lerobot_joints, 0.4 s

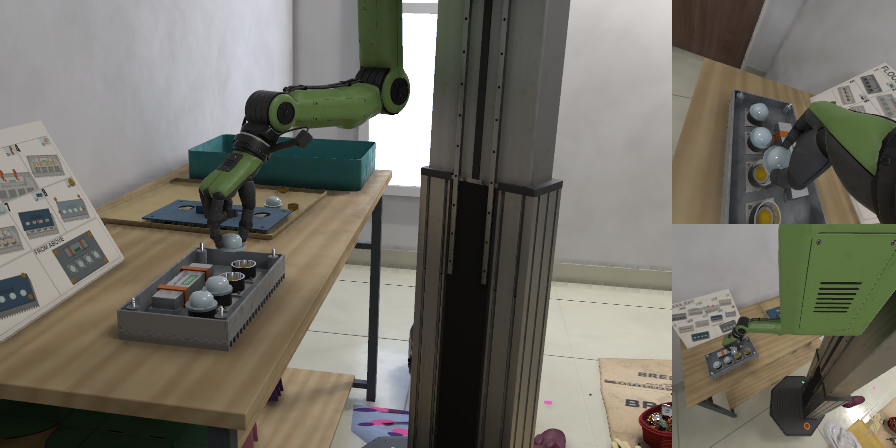R joints -11 -1 103 -55 -1, 424 -149 111, 0 0 -100, 100 1 0, 19, tips 14 23 124, 15 70 125, 6 45 63, -10 42 56. Torso joints 921. Base. Camera 1100 730 461, -70 -66 -28, -69 72 2
{"j1.pos": -10.8, "j2.pos": -0.8, "j3.pos": 103.1, "j4.pos": -55.3, "j5.pos": -1.2, "grip.pos": 20, "thumb_x.pos": 14.5, "thumb_y.pos": 23.3, "thumb_z.pos": 124.5, "index_x.pos": 14.7, "index_y.pos": 69.6, "index_z.pos": 125.5, "middle_x.pos": 6.4, "middle_y.pos": 44.7, "middle_z.pos": 63.0, "ring_x.pos": -9.8, "ring_y.pos": 42.4, "ring_z.pos": 56.5, "t1.pos": 920.6, "forward.pos": 0.0, "left.pos": 0.0, "turn_left.pos": 0.0}

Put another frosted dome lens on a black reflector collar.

{"j1.pos": -10.8, "j2.pos": -0.7, "j3.pos": 101.3, "j4.pos": -53.4, "j5.pos": -1.1, "grip.pos": 4, "thumb_x.pos": 15.9, "thumb_y.pos": 33.1, "thumb_z.pos": 122.6, "index_x.pos": 16.1, "index_y.pos": 59.2, "index_z.pos": 122.9, "middle_x.pos": 6.5, "middle_y.pos": 44.7, "middle_z.pos": 63.0, "ring_x.pos": -9.8, "ring_y.pos": 42.5, "ring_z.pos": 56.4, "t1.pos": 920.6, "forward.pos": 0.0, "left.pos": 0.0, "turn_left.pos": -0.1}
